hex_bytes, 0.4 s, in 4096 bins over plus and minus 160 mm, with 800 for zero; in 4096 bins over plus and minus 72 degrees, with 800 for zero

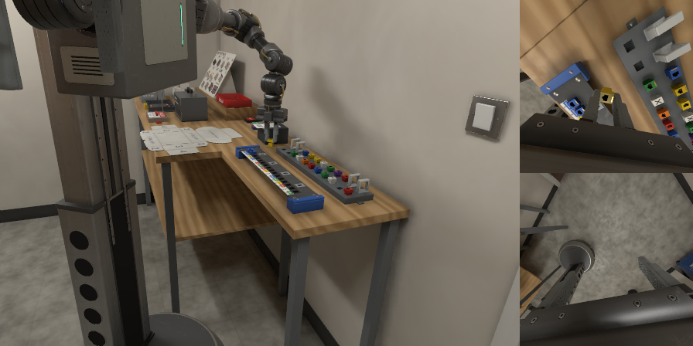R -160 32 310, 0 100 0, -24 0 -97, 110. L 57 393 1354, 0 100 0, 91 0 -40, 22. Base. Camera 479, 1 37 93, 100 -3 0

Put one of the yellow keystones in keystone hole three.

8008008008008008000004A46BB82A802802423E37800800800
